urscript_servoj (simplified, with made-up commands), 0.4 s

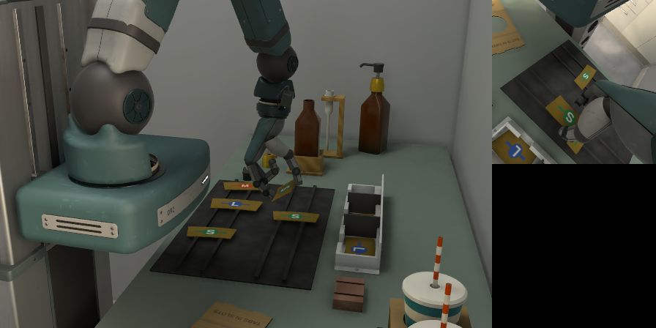R joints -66 24 126 36 -121, 237 315 109, 56 0 -83, -82 -16 -56, 25, tips 15 19 124, 15 74 125, 7 44 68. Torso joints 647. Base. Camera 474 -734 526, -27 91 -33, 96 29 0
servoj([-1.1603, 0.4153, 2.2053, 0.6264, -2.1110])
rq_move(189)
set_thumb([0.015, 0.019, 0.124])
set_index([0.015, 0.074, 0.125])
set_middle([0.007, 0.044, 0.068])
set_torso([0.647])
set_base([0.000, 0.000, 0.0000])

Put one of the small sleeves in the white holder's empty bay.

servoj([-1.1562, 0.4498, 2.1464, 0.6512, -2.1151])
rq_move(228)
set_thumb([0.015, 0.023, 0.124])
set_index([0.015, 0.070, 0.125])
set_middle([0.006, 0.044, 0.069])
